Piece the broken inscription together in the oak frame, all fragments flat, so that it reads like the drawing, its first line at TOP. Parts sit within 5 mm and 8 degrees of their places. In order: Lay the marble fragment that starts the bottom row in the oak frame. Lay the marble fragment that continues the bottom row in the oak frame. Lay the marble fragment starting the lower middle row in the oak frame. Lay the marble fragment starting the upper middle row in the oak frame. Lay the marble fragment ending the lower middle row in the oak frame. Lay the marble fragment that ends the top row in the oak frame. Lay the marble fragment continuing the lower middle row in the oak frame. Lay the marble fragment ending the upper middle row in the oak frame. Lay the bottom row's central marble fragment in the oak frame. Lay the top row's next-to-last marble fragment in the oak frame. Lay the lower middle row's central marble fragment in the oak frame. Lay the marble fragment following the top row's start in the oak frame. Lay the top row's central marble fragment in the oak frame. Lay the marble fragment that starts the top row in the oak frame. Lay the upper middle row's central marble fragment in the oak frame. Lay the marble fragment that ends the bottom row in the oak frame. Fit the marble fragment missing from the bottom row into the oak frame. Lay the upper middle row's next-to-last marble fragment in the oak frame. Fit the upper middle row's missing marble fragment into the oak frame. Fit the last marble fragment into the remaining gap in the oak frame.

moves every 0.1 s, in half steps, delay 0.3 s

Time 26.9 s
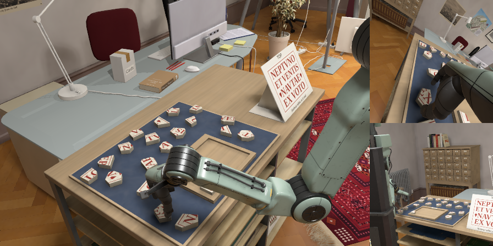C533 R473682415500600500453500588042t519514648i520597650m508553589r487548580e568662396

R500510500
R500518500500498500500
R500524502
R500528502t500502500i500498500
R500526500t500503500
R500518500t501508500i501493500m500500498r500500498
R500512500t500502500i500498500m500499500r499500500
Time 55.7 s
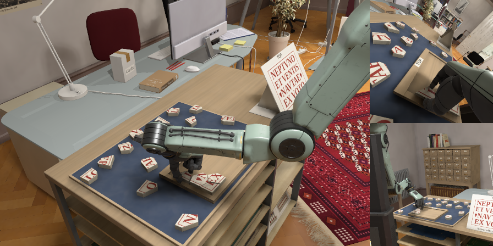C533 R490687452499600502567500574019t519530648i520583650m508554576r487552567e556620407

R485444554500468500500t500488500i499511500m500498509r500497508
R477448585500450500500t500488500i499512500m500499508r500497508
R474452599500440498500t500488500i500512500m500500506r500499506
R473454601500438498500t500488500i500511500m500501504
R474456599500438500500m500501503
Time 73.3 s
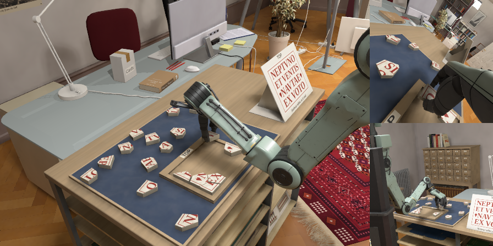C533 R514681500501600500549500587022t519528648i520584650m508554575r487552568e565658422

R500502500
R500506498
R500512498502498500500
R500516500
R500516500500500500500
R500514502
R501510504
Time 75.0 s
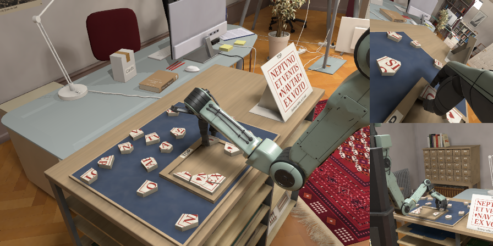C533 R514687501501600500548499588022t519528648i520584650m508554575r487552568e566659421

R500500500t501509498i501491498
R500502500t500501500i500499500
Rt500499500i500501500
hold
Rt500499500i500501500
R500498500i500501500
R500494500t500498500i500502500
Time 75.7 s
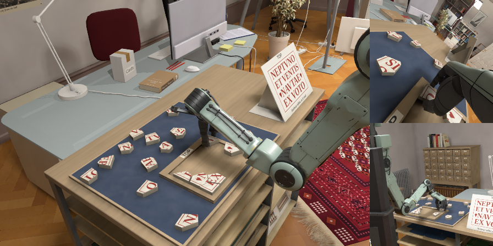C533 R514687501500600500548499588024t519527649i520586650m508554575r487552568e566659421

R500488500t500499500i500501500
R496478499500496500500t500495500i500504500m500499502r500499502
R488470499500488500500t500493500i500507500m500499507r500498506
R469472499500466500500i500506500m500499510r500497508
R451480496500444500500m500500510r500498508
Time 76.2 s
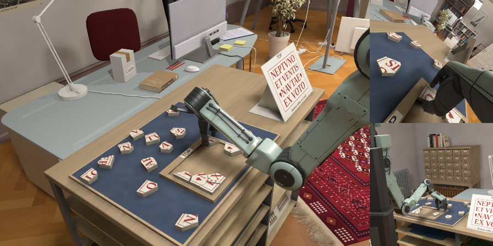C533 R514686501500600500548499588027t519525649i519588650m508554575r487552568e566658422

R438490493500428500500m500500507r500499506
R428498493500420500500m500500504
R425500494500416502500m500500502r500500502
R425500494500416502500
R428500493500416502500m500500501
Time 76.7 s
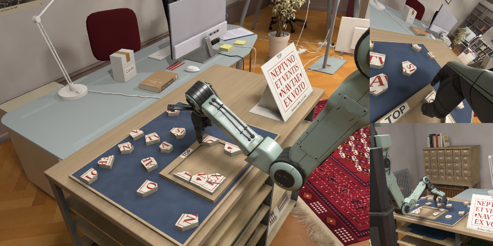C533 R503680500501600500510500599036t519518649i519594650m508552587r487549577e566659421

R428500493499418504500
R429500495499420504500
R433502496500424502500
R450506496499444504500
R470508497499464504500
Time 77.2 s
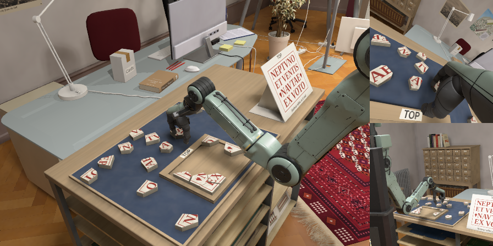C533 R483680498501600500436500577036t519518649i519594650m508552589r487549579e564657425

R486508499500482502500
R496506499
hold
hold
hold
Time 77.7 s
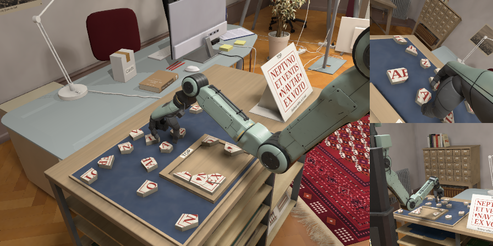C533 R471681497500600501409500541036t519518649i519594650m508552590r487549579e559653433

R500500500
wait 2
R500510500
R500518500
R500526500
R500528500t500502500i500499500
R500526498i500498500
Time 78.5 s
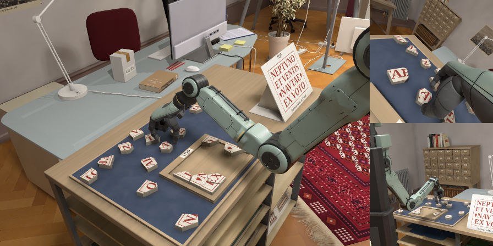C533 R471683497500600500409500541036t519518649i519594650m508552590r487549579e560653432

R500520500t501507500i501493500m500500498r500500498
R500512500t500502500i500498500m499500500r500500501
R500506500t500505500i500496500r500500501
Rt500506500i500496500m500500501
Rt500509500i500493500
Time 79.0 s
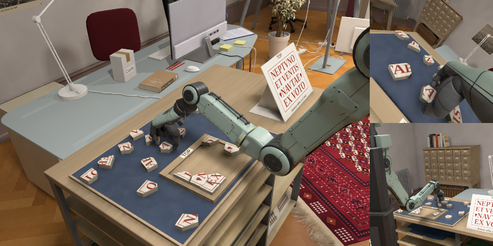C533 R471689497500600500409500541033t519520649i520592650m508552589r487549579e561654431

Rt500499500i500496500
Rt500504499i500495499m500500499r500500499
Rt501511498i502488498m500500497r500500496
Rt502519496i502484496m500500496
Rm500500496r500500496
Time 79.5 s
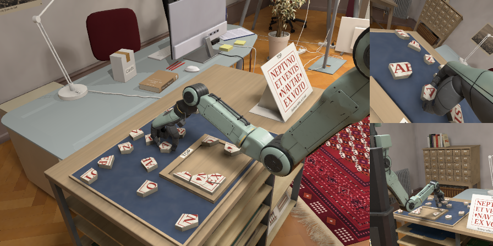C533 R471690497500600500409500541026t519524649i520588650m508552589r487549580e561654431

Rt502519496i502483496m500500496r500500497
R500498500t501518496m500500496r500500497
R500494500m500500496r500500497
R500488500m500500496r500501497
R500472500
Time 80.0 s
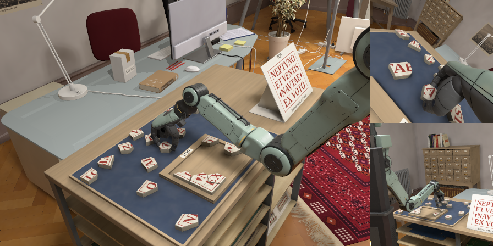C533 R471690497500600500409500541024t520526649i520586650m508552583r487549574e561654431

R502458499m500500497r500501497
R514452485500496500500
R532454469500492500500m500501497r500501497
R559468442498484500500
R581484419498478500500
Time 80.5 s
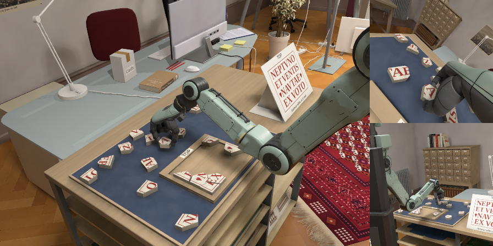C533 R472683496500600501409499540024t519526648i520586650m508552578r487550570e560653432

R594496410498476500500
R596500408498476500500
R595506408499474498500
R590512411499476498500
R573518427498480500500
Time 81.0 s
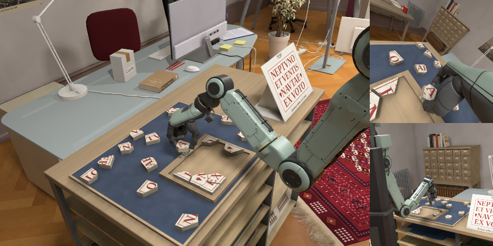C533 R491677478498600501403498524024t519526648i520586650m508553576r487551568e573660422

R551522451498486500500
R527518476497492497500
R508512492
hold
hold
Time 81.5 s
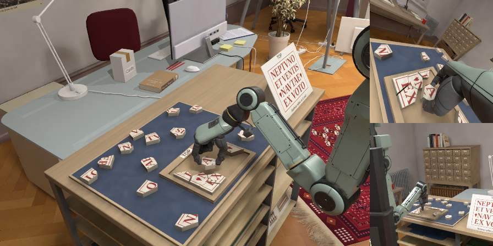C533 R511681459498600501400498507024t519526648i520586650m508553576r487551568e590666405

hold
hold
hold
hold
R502502500
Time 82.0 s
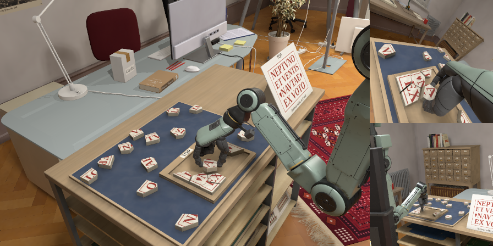C533 R511682458499600500400499506024t519526648i520586650m508553576r487551568e591666404

R504504501498502500500
R502510500
R500516500
R500518498
R500516498
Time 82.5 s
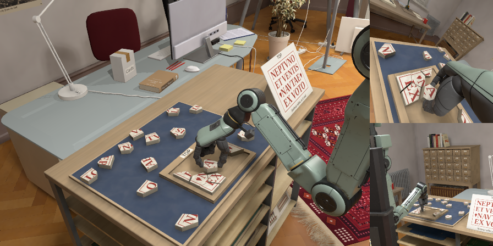C533 R512683459500600499400500507024t519526648i520586650m508553576r487551568e591666404

R499512496
R499508496
R499506498
hold
R500502498
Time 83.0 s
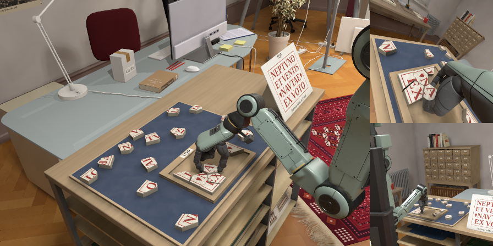C533 R511687458500600499400500507024t519526648i520586650m508553576r487551568e592666402

hold
hold
hold
hold
hold
hold
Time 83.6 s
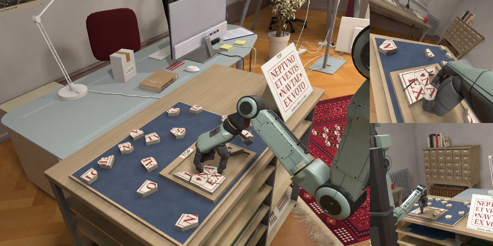C533 R511688458500600499400500507024t519526648i520586650m508553576r487551568e593666401

R500500500t501509499i501491499
R500502500t501500500i500499500
Rt500499500i500501500
hold
Rt500499500i500501500
R500498500i500501500
R500494500t500498500i500502500
R500486502t500499500i500501500
R496470507t500495500i500504500m500500502r500499502
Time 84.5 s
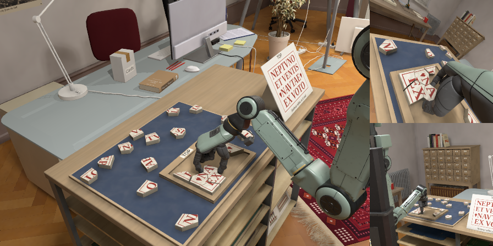C533 R511688458500600499400500507028t519524649i520589650m508553576r487551568e593666401

R490460522500504500500t500492500i500507500m500499507r500498506
R474466557500510500500t500490500i500509500r500499506
R456476594500516500500m500500507r500499507
R447488617500520500500m500500507r500499506
R440496627502520500500m500500506r500499505
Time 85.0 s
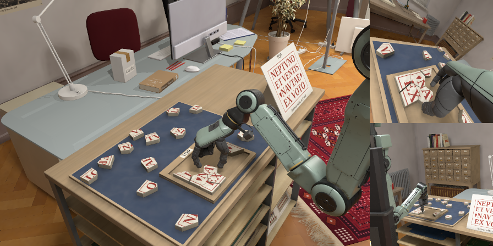C533 R510682460499600499400499508034t519520649i520593650m508553578r487550570e590666405

R440500629502520500500m500500504
R442500630502522500500
R443500626504522501500m500500501
R444500620504520501500
R456506596504516501500
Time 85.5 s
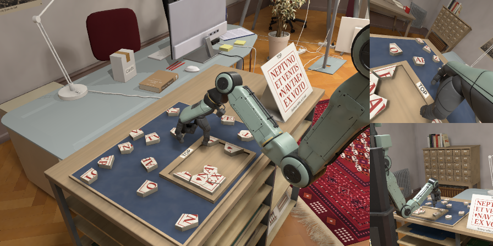C533 R496679491500600498403500525044t519512649i520599650m508552589r487548579e573659427

R469512567504512501500
R484514533
R495508511
R500506500
hold
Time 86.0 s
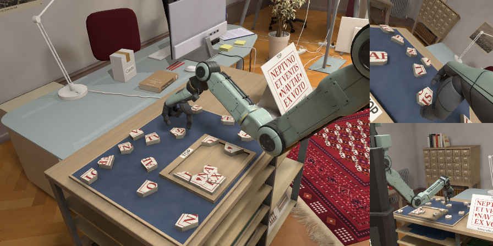C533 R483681520501600499409501541045t519512649i520599650m508552589r487548579e561647446

hold
hold
hold
R500508500500502500500
R500518500
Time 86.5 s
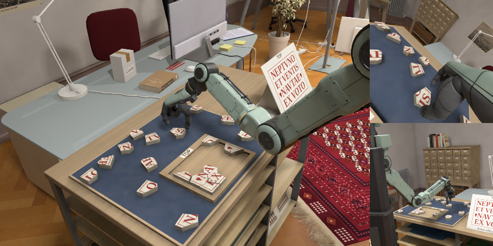C533 R482682521500600500409500541045t519512649i520599650m508552589r487548579e561647446

R500526498500502500500
R500528500t501502500i500498500
R500524500t500503500i500497500
R500516500t501508500i501493500m500500498r500500498
R500512500t500503500i500498500m499500500r500500501
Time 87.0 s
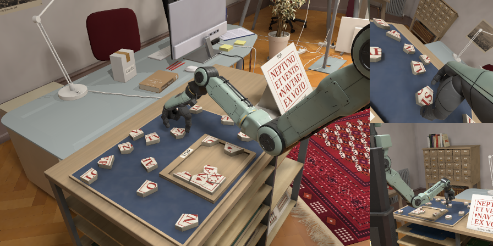C533 R482686521500600500410500543045t519512649i520599650m508552589r487548579e561647445

Rt500504500i500496500m500500501r500500501
R500502500t499504500i499496500m500500501
Rt500504500
Rt501500500i500499500
Rt501506499i501493499m500500498r500500498
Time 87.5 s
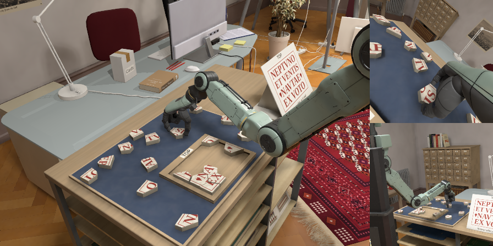C533 R482690521500600500410500543036t520518649i520594650m508552590r487548580e561648445

Rt501513498i502486498m500500496r500500496
Rt500518497i502482497
Rm500500496r500500496
Rt501518497i502482497m500500496r500500497
Rm500500496r500500497
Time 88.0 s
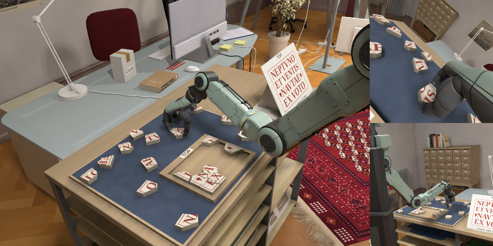C533 R482690521500600500410500543033t520520648i520591650m508552587r487548577e562648444

R500494500m500500496r500501497
R500486500m500500496r500501497
R500468500
R502454499500502500500m500500497r500501497
R513448491500516500500
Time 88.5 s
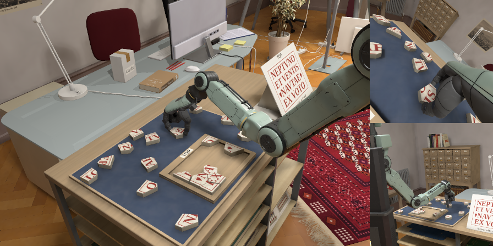C533 R482689521500600500410500543032t519521648i519591650m508552581r487549572e562648444

R526456479500532500500m500501498r500501498
R541476467500550500500r500501498
R554490457498564500500
R560498455499572498500
R561500453500576498500
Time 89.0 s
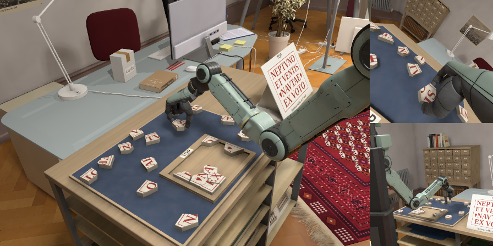C533 R486678518499600501418499558032t519521648i519591650m508553577r487550569e562650442

R561502451500576498500
R566502450499580498500
R568500449499582498500
R569502447499584498500
R568506449499584498500
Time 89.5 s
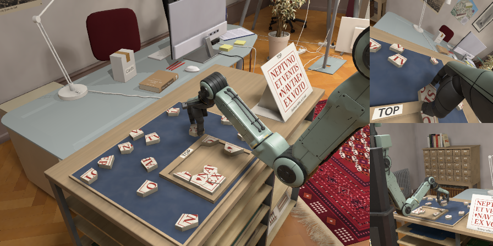C533 R503678506499600500475499597033t519521648i519591650m508553576r487551567e570659425

R553514461499566498500
R533520473499542498500
R517516488499522496500
R507510498
hold
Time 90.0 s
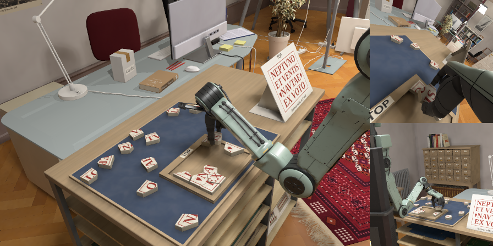C533 R519680493499600501543500590033t519521648i519591650m508553576r487551567e571661417

R500502498498500500500
hold
R500498500
hold
hold
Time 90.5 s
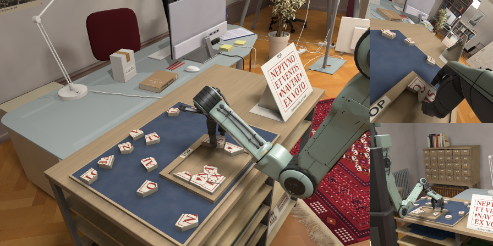C533 R521682492500600500549500587033t519521648i519591650m508553576r487551567e572661416

hold
R500502498501500502500
R500506498
R500510500501500502500
R500514500
R500516500
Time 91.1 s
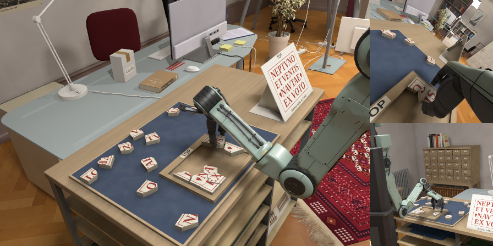C533 R521682492500600500549500587033t519521648i519591650m508553576r487551567e572661416

R502516500
R503510503
R503504505
hold
R501500502
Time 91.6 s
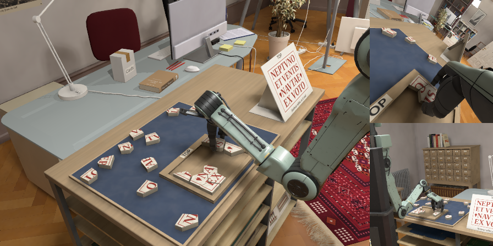C533 R521686492499600501549500587033t519521648i519591650m508553576r487551567e574662415

R502502500
hold
hold
hold
hold
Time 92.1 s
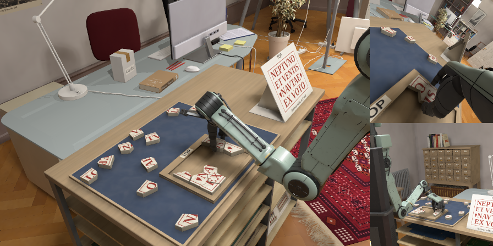C533 R521687493499600501549500587033t520520648i519591650m508553576r487551567e574662415

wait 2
R500500500t500509499i501491499
Rt500501500i500499500
Rt500499500i500501500
R500500500
Rt500499500i500501500
Ri500501500
R500494500t500498500i500502500
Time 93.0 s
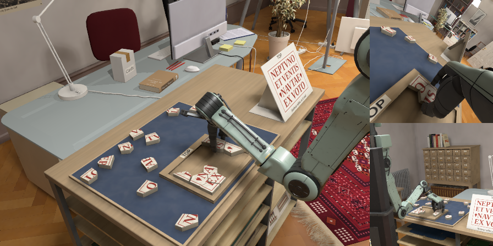C533 R521687493499600501549500587035t519519649i519592650m508553576r487551567e574662415

R500488500t500501500i500499500
R495476503500498500500m500499503r500499502
R484466506500494500500i500499500m500499507r500499506
R455470516500486500500m500500507r500499508
R424478527500476500500m500500507r500499507
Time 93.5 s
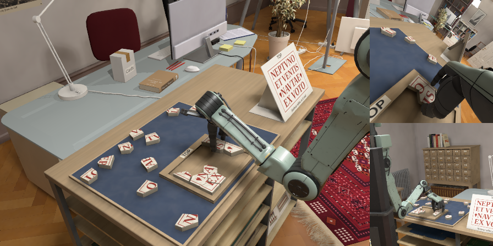C533 R521686493499600501549500587037t519517649i519594650m508553576r487551567e574662415

R399490535500466498500m500500506r500499506
R381498541500460500500m500500505r500499504
R374498543500458500500
R376498544500456500500r500500502
R374500543500456502500m500500501r500500501
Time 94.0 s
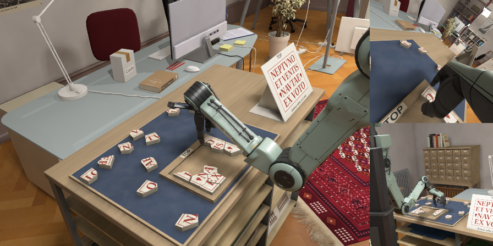C533 R506679499499600501533500595035t519519649i519593650m508552586r487549576e563658422

R375500542501458502500
R383498540501460502500
R390500537501462504500
R403500534501466504500
R419500530501472502500
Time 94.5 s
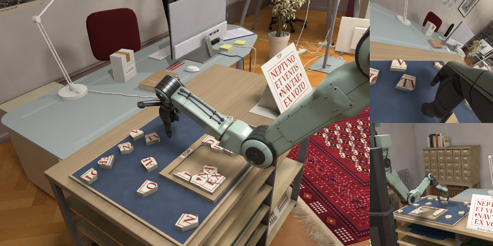C533 R471679511501600500493501600035t519519649i519593650m508552589r487548580e545645433

R426502525501474502500
R442506519501480502500
R459512515501486502500
R478514507501492504500
R491510502
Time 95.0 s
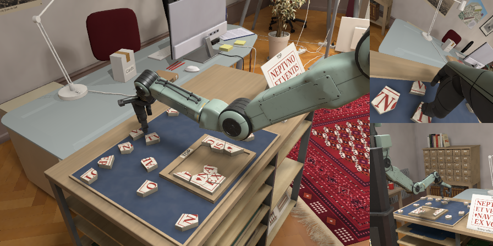C533 R446679519501600500463501593035t519519649i519593650m508552589r487548580e531628444

hold
hold
R500502500500500500500
hold
hold
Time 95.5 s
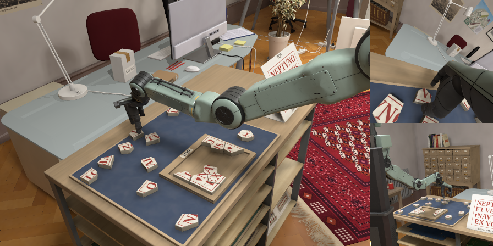C533 R440682521500600500457500590035t519519649i519593650m508552589r487548580e527622446

hold
R500508500
R500518500
R500524500
R500526500t500502500i500499500
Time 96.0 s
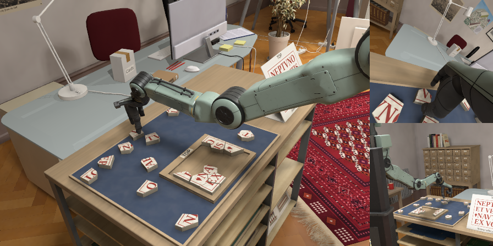C533 R440682521500600500457500590035t519519649i519593650m508552589r487548580e527622446

R502524499
R500518498t501506500i501494500m500500498r500500498
R500512500t500502500i500497500m500500501r500500501
Rt500504500i500495500m500500501r500500501
R500502500t500506500i500494500m500500501r500500501
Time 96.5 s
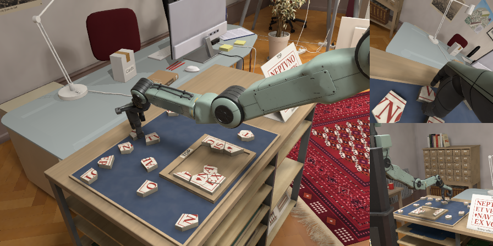C533 R440689521500600500457500590033t519520649i519592650m508552589r487548580e527621447

Rt500510500i501491500
Rt500503500i500497500m500500499r500500499
Rt500508498i501491498m500500497r500500497
Rt501514496i502484496m500500496r500500496
Rt501516496m500500496
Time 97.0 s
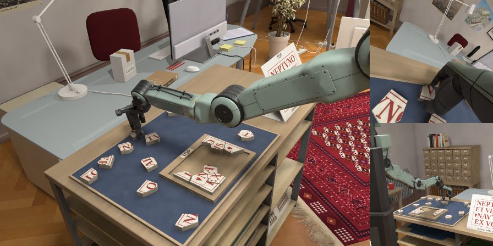C533 R440690521500600500457500590024t520526649i520586650m508552589r487548580e527621447

Rt501518496i502483496m500500496r500500497
Rm500500496r500500497
R500498500t502518496m500500496r500500497
R500488500m500500496r500501497
R500478500m500500496r500501497
R500468500
